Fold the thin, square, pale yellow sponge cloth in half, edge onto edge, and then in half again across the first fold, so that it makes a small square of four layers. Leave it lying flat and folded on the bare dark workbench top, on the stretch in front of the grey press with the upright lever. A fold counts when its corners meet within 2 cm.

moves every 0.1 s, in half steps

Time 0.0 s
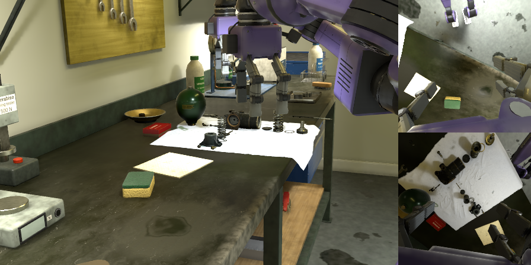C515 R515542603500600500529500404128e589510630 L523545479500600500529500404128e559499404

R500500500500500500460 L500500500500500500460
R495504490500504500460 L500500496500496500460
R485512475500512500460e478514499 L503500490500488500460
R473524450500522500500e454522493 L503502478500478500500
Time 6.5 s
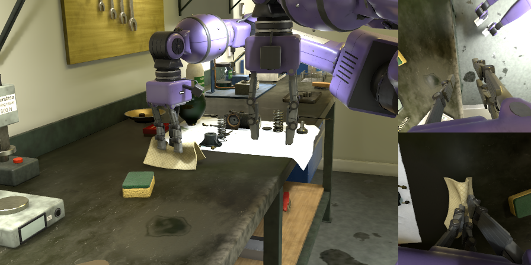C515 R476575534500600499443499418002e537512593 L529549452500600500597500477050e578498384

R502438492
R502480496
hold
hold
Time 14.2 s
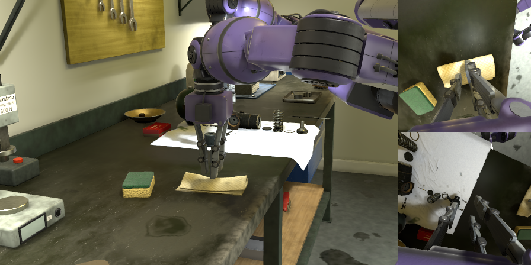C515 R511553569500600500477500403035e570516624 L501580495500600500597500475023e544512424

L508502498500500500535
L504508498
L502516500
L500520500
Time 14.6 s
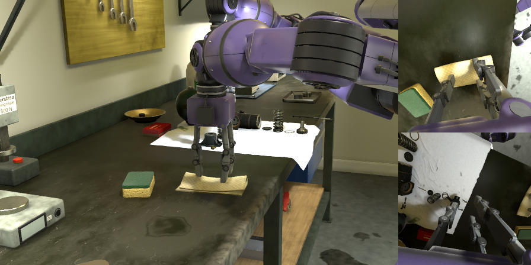C515 R511553569500600500477500403035e570516624 L502582495500600500597500475050e544513423

L500522500
L500522500e498502504
L500522500e498506502
L500516500500500500490e498508500
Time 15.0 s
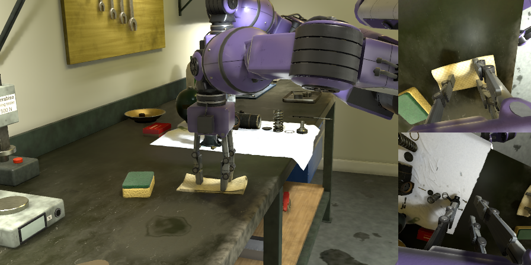C515 R511553569500600500477500403035e570516624 L502587495500600500597500475050e544515423

L500510500500500500490e500504498
L500506500500500500490
hold
hold
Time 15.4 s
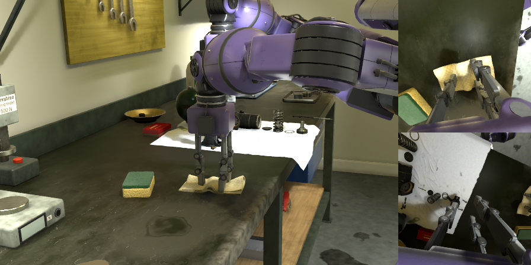C515 R511553569500600500477500403035e570516624 L502587495500600500597500475040e544515423

L500506500500500500490
L500506500500500500490
L500506500500500500490
L500506500500500500490
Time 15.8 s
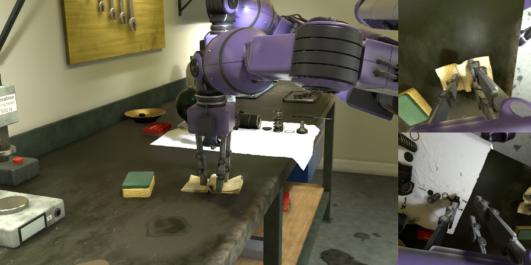C515 R511553569500600500477500403035e570516624 L502587495500600500597500475030e544515423

L500508500500500500490
L500508500500500500490
L500508500500500500490
L500506498500500500490
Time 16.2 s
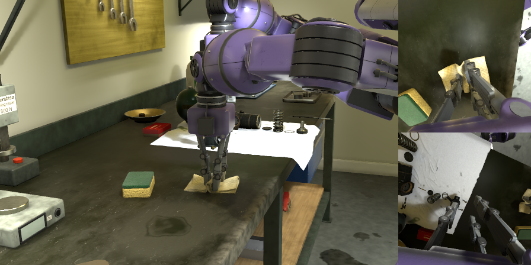C515 R511553569500600500477500403035e570516624 L502587495500600500597500475011e544515423

L500506498500500500494
hold
hold
L500504500
L500494500
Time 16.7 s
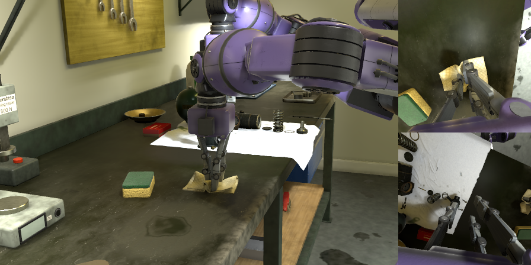C515 R511553569500600500477500403035e570516624 L502587495500600500597500475007e544515423

L500480500
L500462500
L500448500
L498442498
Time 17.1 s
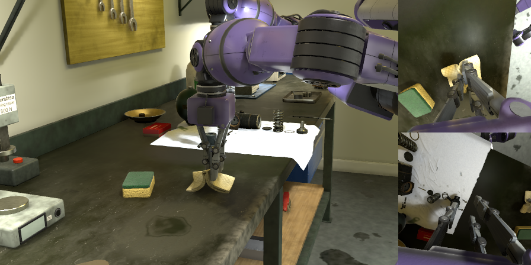C515 R511553569500600500477500403035e570516624 L502580495500600500597500474005e545512423

L498442496
L498452494
L500466496
L500482498
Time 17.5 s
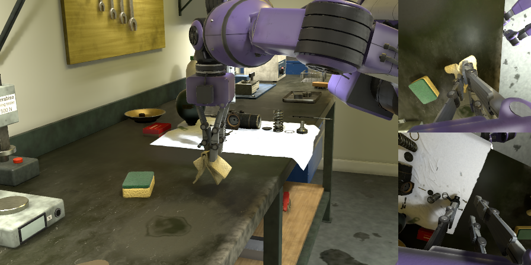C515 R511553569500600500477500403035e570516624 L502570494500600500597500475005e546507422

hold
hold
hold
L498500498502494498500
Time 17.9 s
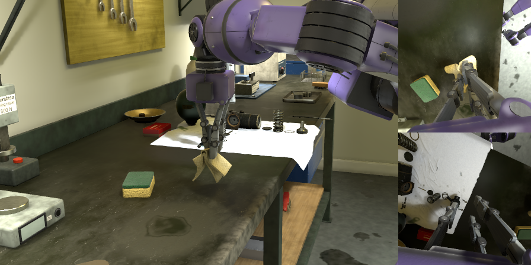C515 R511553569500600500477500403035e570516624 L502569494500600500597500475005e546507422

L498500496508486496500
L498498494515474491500
L498498492521464487500e508510468
L497498490523458483500
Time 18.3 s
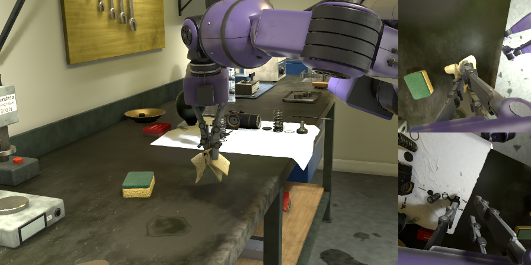C515 R511553569500600500477500403035e570516624 L501568493506599513600495496005e547509418

L497500488523456481500
L497502488521454479500
L497504488522456475500
L497506490522458473500
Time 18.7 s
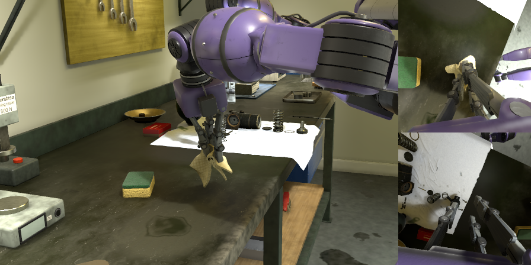C515 R511553569500600500477500403035e570516624 L501569490515593532593476527005e549514410

L497506490520458473500
L497506490518458471500
L497504490518460467500
L499506490518462465500
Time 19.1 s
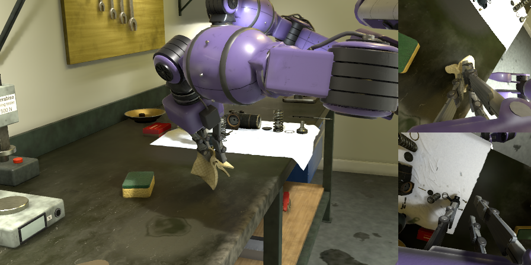C515 R511553569500600500477500403035e570516624 L500570488522583551573451548005e551520404

L497506490516464465500e507522480
L497506490514466463500
L497506490514468461500
L497512486512470463500
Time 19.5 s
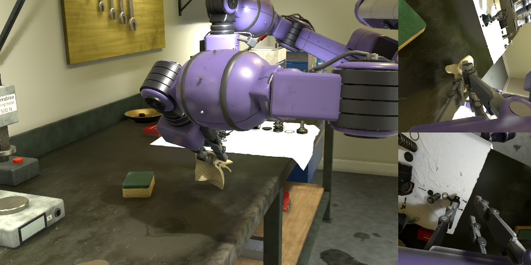C515 R511553569500600500477500403035e570516624 L499571486529569566541429556005e552526400

L493514480510476469500
L488520469507484478500
L482526459503492488500
L479528451500498494500
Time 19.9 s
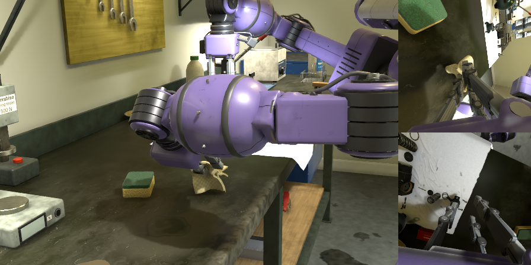C515 R511553569500600500477500403035e570516624 L496576478531562572525421557005e553532398

L477530449500500498500
L477530449
L479528451
L482524459
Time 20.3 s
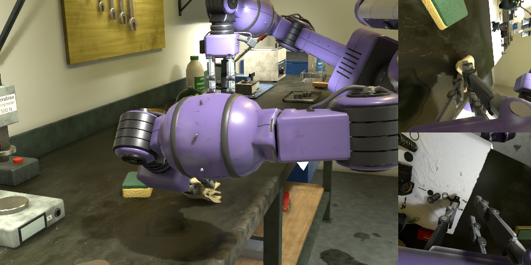C515 R511553569500600500477500403035e570516624 L492582467531561572524421556005e553537398

L484520465
L487516475
L493510484500500500530
L497500490
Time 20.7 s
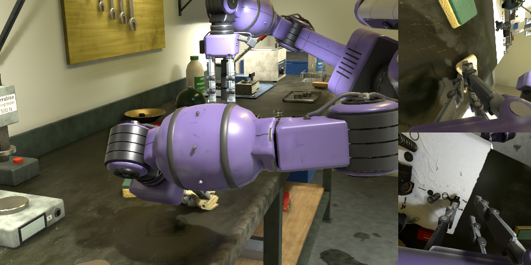C515 R511553569500600500477500403035e570516624 L490585462532561572524421556005e552539399

L496490492
L496484494
L498486496
L498492498
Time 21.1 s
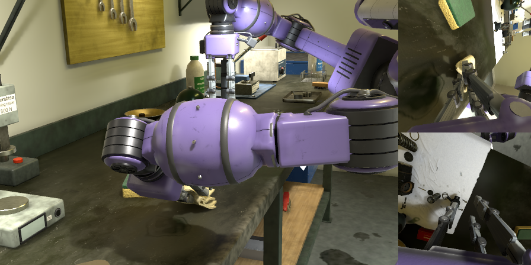C515 R511553569500600500477500403035e570516624 L489582461532561572524421556005e552538399

hold
hold
L500500500
hold
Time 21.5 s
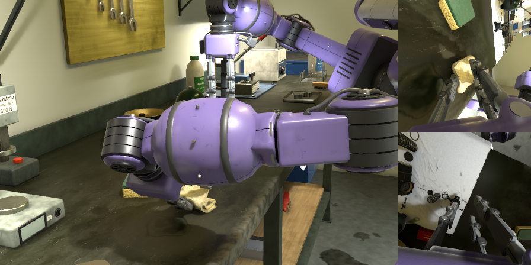C515 R511553569500600500477500403035e570516624 L489582461532561572524421556035e552538400

hold
hold
hold
hold
L496500494
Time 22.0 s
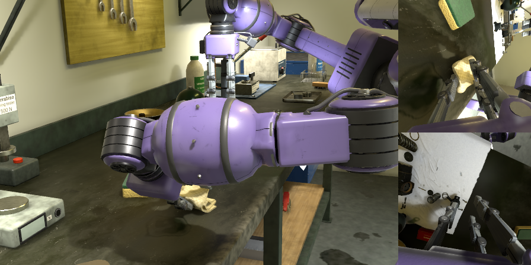C515 R511553569500600500477500403035e570516624 L489582461532561572524421556035e552538400

L495498486
L491492479496500504500
L489486477488500505500
L493476486475500511500
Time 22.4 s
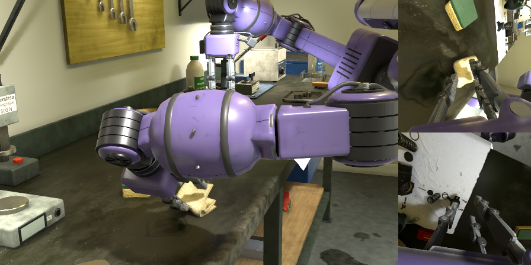C515 R511553569500600500477500403035e570516624 L487580456530567568526426561035e552536400

L500470498463500516472
L504474506455500519500e514418495
L506484508451500521500e512422503
L507494510451500523500e510428509
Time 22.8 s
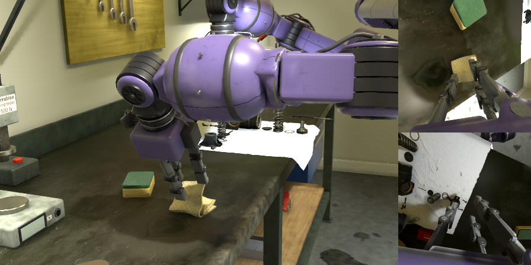C515 R511553569500600500477500403035e570516624 L488575458518589541535455582029e554520399

L507504512451500523500e503438518
L507508510451500521500
L507506510455500519500
L506504508465500514500
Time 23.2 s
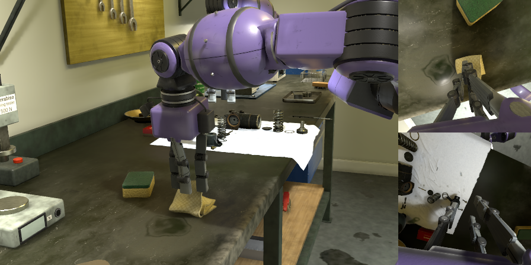C515 R511553569500600500477500403035e570516624 L489577460503600508539492592004e555508404

L504502506477500509500
L502500502488500505500
hold
hold
